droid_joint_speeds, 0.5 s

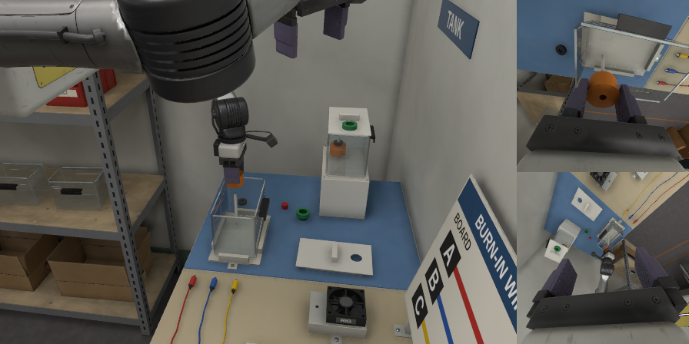R joints 91 18 -74 95 95 -97 121, 502 6 594, -1 15 -99, -68 -72 -11, 94. L joints 27 57 -73 119 -137 74 62, 310 268 179, 0 0 -100, -2 -100 0, 45. Torso joints 582. Camera 514 -682 750, -13 85 -51, 99 14 -2

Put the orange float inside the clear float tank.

[0.00, 0.00, 0.00, 0.00, 0.00, 0.00, 0.00, 0.00, -0.04, -0.09, -0.09, -0.23, -0.09, -0.17, -0.03, 0.59, 0.001]
